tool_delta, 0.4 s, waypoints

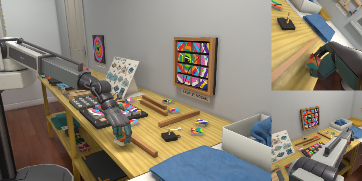R -72 446 884, 0 100 0, 67 0 -74, 46, tips 15 15 122, 24 75 123, 6 76 123, -8 28 66, -17 30 58. Base. Camera 1289, -1 26 96, 100 4 0

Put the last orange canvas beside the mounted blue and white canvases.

R540447450500500504485t503525493i499486498m499487496r500500499l501501500 B500500500
